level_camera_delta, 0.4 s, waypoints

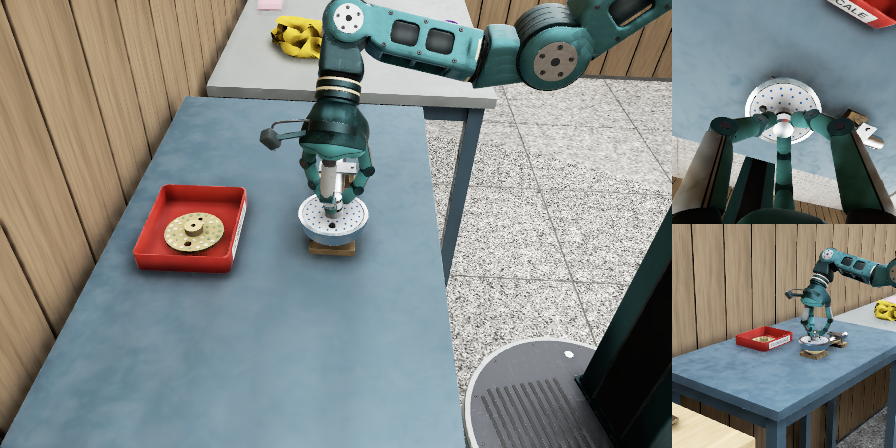R 7 521 668, 0 100 0, 18 0 98, 20, tips 0 -19 151, 16 9 151, -16 9 151. Base. Camera 606, 1 65 76, 100 -2 0

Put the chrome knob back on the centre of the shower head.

R500503500500594500485t500510495i491492495m510491495 B500500500
